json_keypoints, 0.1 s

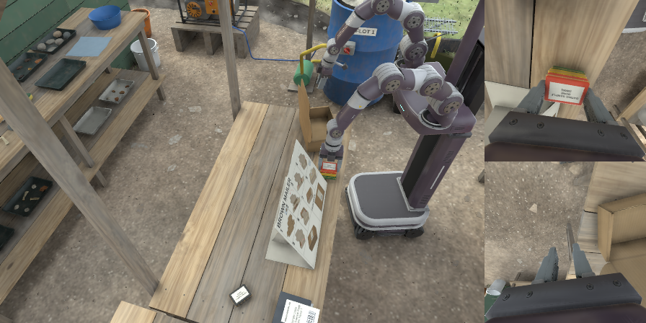R 475 -220 138, 21 0 -98, -1 100 0, 30. L 501 280 57, 2 11 -99, -97 23 0, 71. Base. Camera 800 1260 1288, 6 -65 -76, -100 0 -8
{"right": {"points": [450.3, -219.7, 255.3, 475.1, -245.1, 137.9, 474.7, -194.9, 137.7]}, "left": {"points": [498.3, 266.9, 176.1, 456.8, 290.3, 56.9, 545.3, 269.7, 56.7]}, "base": [0.0, 0.0, 0.000]}

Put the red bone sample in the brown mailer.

{"left": {"points": [498.6, 264.4, 214.9, 461.0, 287.0, 95.8, 541.9, 268.2, 95.6]}, "base": [-0.1, 0.0, 0.000]}
